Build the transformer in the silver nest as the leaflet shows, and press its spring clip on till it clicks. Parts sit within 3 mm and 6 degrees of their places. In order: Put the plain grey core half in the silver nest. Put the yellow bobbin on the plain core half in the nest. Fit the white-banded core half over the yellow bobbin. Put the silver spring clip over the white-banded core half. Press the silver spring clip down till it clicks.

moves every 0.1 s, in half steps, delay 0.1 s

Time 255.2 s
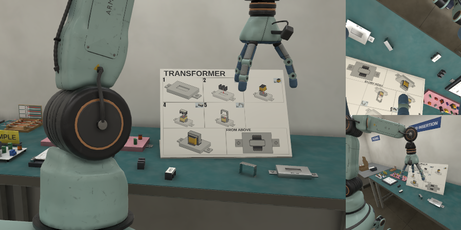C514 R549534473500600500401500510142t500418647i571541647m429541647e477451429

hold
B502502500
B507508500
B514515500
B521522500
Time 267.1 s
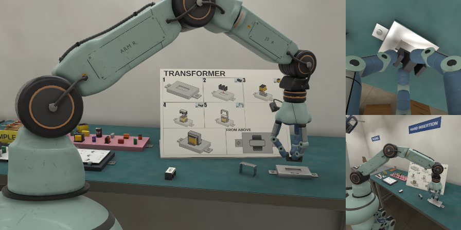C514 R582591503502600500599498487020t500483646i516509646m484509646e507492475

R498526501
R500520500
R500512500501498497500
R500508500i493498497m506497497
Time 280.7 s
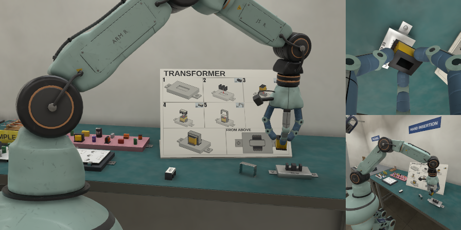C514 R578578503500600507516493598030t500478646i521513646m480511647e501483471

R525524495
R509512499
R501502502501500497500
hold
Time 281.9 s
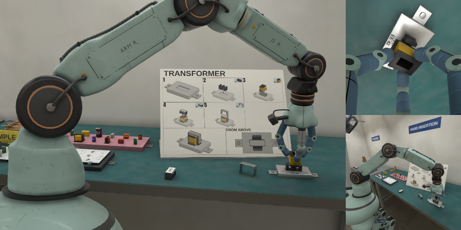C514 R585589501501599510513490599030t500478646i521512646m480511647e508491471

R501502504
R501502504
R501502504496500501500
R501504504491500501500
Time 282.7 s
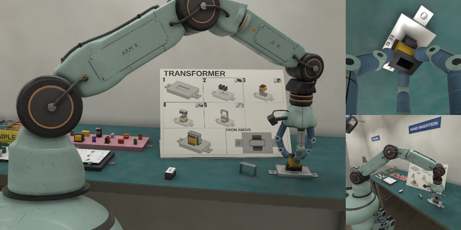C514 R586590502500600503513497599030t500478646i521512646m481512646e509494473

hold
hold
R500508500
R500516500
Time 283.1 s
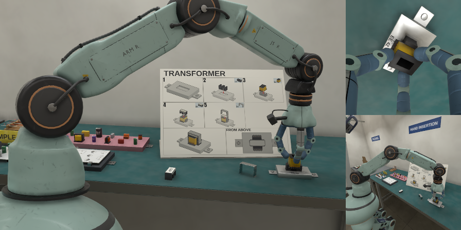C514 R585591502501600501513499599030t500478646i521512646m481512646e509495474

R500514500
Rt500503499i494497498m505497498
R500500500t500501499i498499499m502499499
Rt500499500i501501500m499501500
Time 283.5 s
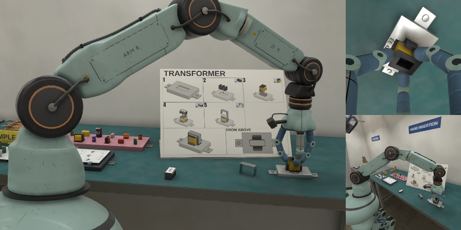C514 R585593502500600501513499599031t500477646i521512646m480511647e510496474

Rt500497500i503502500m497502500
Rt500495500i504502500m496503500
Rt500493500i506503500m493504500
Ri503502500m495503500
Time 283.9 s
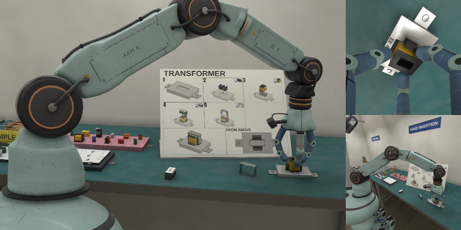C514 R585593502500600501513499599038t500473646i525514646m477514647e510496474

Ri502501500
R500498500498498501500t500494500i504503500m495503500
R497482499498490501500t500493500i505503500m494503500
R487464499500478500500
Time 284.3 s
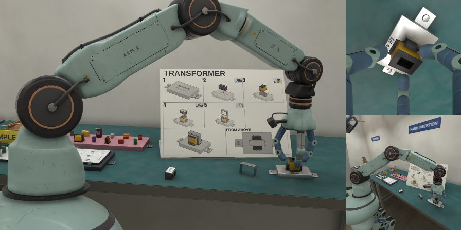C514 R585591502500600501510499600053t500465646i530517647m470517647e509495474

R461462496500466500500
R431468492500456500500
R407476491500452500500
R394482491500452500500
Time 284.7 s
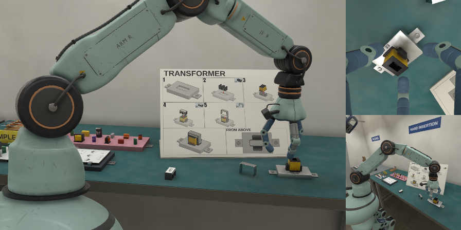C514 R575585501500600501484499599059t500462646i532519647m467519647e503486473

R390488488498452501500
R392492487498454501500
R390498488498452501500
R393500489498452501500
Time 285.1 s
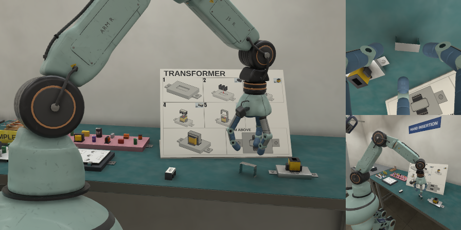C514 R548582498501600501446500584059t500462646i532519647m467519647e483467471

R388502489498452501500
R390506488498454501500
R393510489499454503500
R391514490499452503500
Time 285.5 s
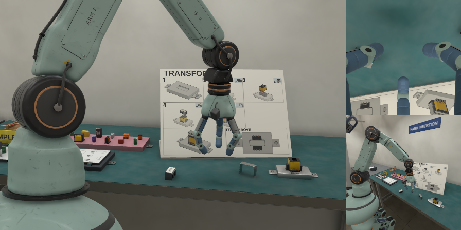C514 R527583496501600500423500563059t500462646i532519647m467519647e471460469

R398518490498452501500
R411524491500454500500
R438528494500466500500
R462528497499480503500
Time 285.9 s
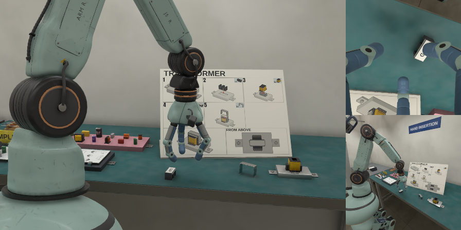C514 R506588494501600500406501533059t500462646i532519647m467519647e460456467

R482518498499490503500
hold
R500500500
hold
R500502500
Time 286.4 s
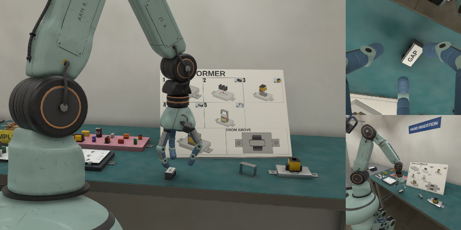C514 R502591494500600500404500527059t500462646i532519647m467519647e460456468

R500512500
R497524499
R498532501
R500534500
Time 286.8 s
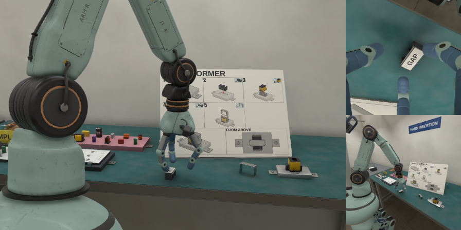C514 R502594494500600500404500527059t500462646i532519647m467519647e462457469

R500526500
R500516500
hold
hold
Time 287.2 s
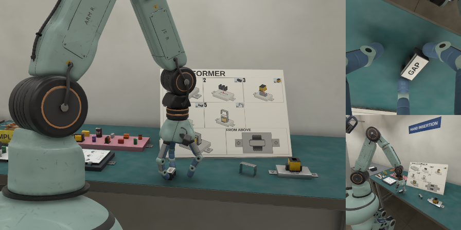C514 R502599494500600500404500527059t500462646i532519647m467519647e466460473

hold
Rt500504500i496497500m505498500
hold
Rt500504500i496498500m505497500
Rt500504500i496498500m504497500
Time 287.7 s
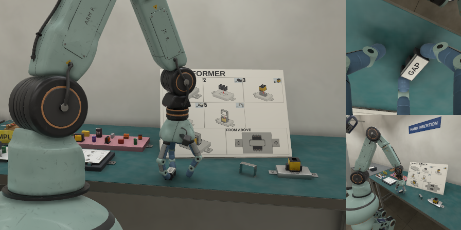C514 R502599494500600500404500527050t500466646i529516647m472517647e466460473

Rt500504500
Rt500501500i496498499m504498499
Rt500503499i492496497m508496497
Rt500506498i489494496m511494496
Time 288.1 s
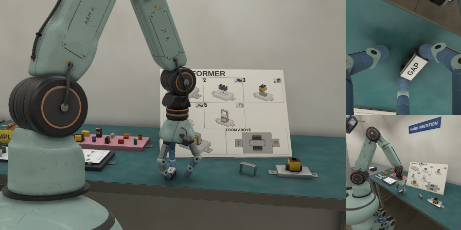C514 R502599494500600500404500527046t500469646i528515647m472515647e465460473

R500496500
R500488500
R499476498
R500464500t500496502i498504501m501504501
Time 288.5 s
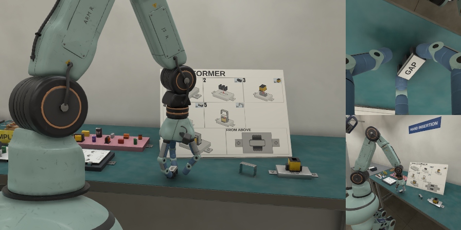C514 R502596494500600500404500527039t500475644i527512646m473511646e464458471

R500468500
R500484500t500496502i498504501m502505501
Ri497502500
Rm504501499
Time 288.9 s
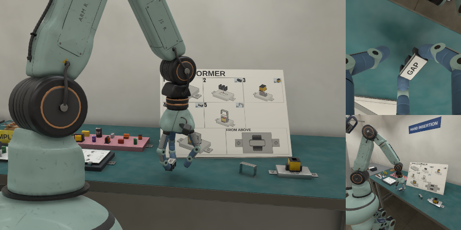C514 R502592494500600500404500527046t500471646i528516647m472516648e461457469

Ri496500499
Rm505499499
R507488500500506500500m505499499
R520466501499516498500i495499499
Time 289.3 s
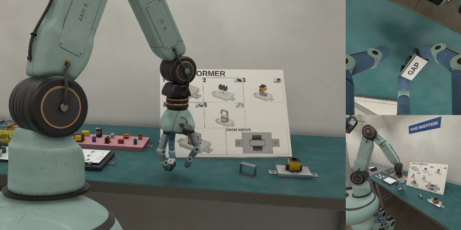C514 R503591494500600500404500528046t500471647i528517647m473517647e461456468

R543454502501530497500m505498498
R569454506499540496500i494498498m506498498
R589462506498546497500m506498498
R598472508496548498500
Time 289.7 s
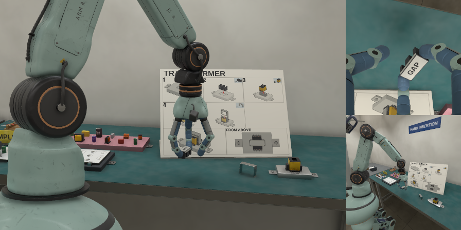C514 R517582495502600499416502554045t500471647i527516647m473516647e462456466

R599480507498548497500i493498498m506498498
R602484507498548497500m507498498
R601488508498548497500
R602492507495548496500
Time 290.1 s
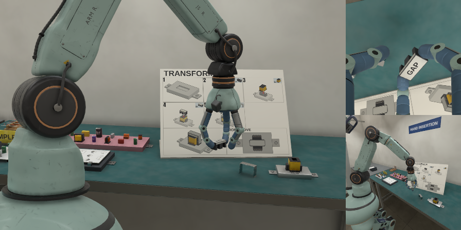C514 R536578496503600496437504578045t500471647i527515647m473515647e471460469

R602494507495548496500i492498498
R602496507498548497500m508499498
R602498507498548497500
R603502509496548498500i492498497
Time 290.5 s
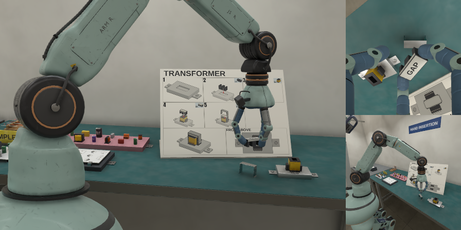C514 R558577497502600492470508595045t500471647i527515647m473515647e485469472

R601506508496548498500i491498497m509498498
R592508507496548498500
R574512505499540498500
R551516504499526498500
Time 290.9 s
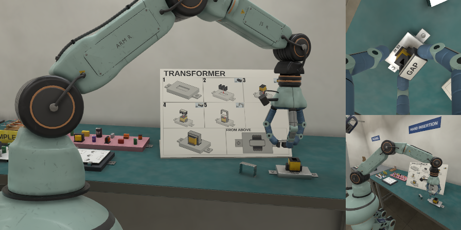C514 R581579499498599489508512599044t500471647i527514646m473515647e505489475

R531512503499514498500i491499498m510498498
R512506504
Rm510499497
Ri490499498m510499497
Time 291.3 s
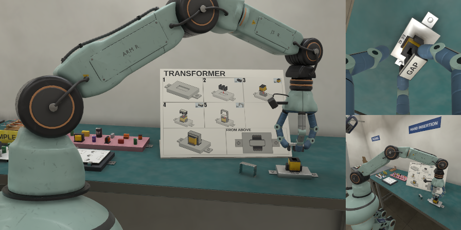C514 R585581499498599488515512598044t500471647i527515647m473515647e508495475

Ri490499497m511499497
Ri489499497
R500504500502500499500
R503518501504498499500
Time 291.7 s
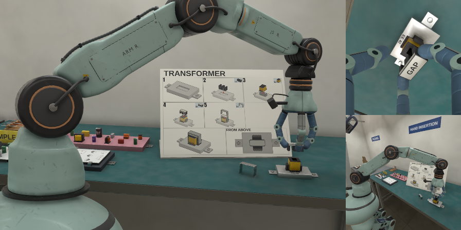C514 R585581499498599488514512598044t500471647i527515647m474515647e508494475

R503528501506496501500m511499497
R503526501i488499497
R500520500
R500512500
